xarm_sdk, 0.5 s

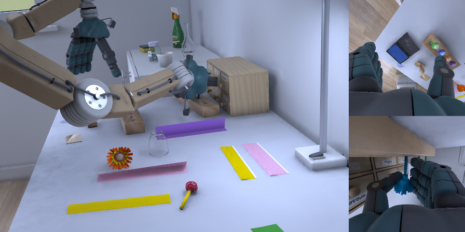R 863 -310 95, 90 35 -27, -35 94 6, 19, tips 0 -25 180, 43 20 184, 14 20 184, -14 20 184, -43 20 184. L 678 -5 161, 0 0 -100, 0 -100 0, 156, tips 0 97 180, 43 -93 183, 14 -93 183, -14 -93 183, -43 -93 183. Camera -381 -1169 428, 75 59 -29, 60 -80 -8
right.set_servo_cartesian([862.8, -309.5, 95.0, 167.9, 73.9, -171.3])
right.set_gripper_position(106)
right.move_thumb(0.0, -25.1, 180.2)
right.move_index(42.7, 20.1, 183.7)
right.move_middle(14.2, 20.1, 183.7)
right.move_ring(-14.2, 20.1, 183.7)
right.move_little(-42.7, 20.1, 183.7)
left.set_servo_cartesian([678.0, -5.3, 160.9, -179.9, 0.2, 0.1])
left.set_gripper_position(850)
left.move_thumb(0.0, 96.6, 180.2)
left.move_index(42.7, -93.4, 183.4)
left.move_middle(14.2, -93.4, 183.4)
left.move_ring(-14.2, -93.4, 183.4)
left.move_little(-42.7, -93.4, 183.4)

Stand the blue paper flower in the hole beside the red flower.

right.set_servo_cartesian([860.5, -309.7, 93.6, 168.3, 74.5, -170.9])
right.set_gripper_position(95)
right.move_thumb(0.0, -24.2, 179.2)
right.move_index(42.7, 20.0, 182.7)
right.move_middle(14.2, 20.0, 182.7)
right.move_ring(-14.2, 20.3, 184.4)
right.move_little(-42.7, 19.5, 183.5)
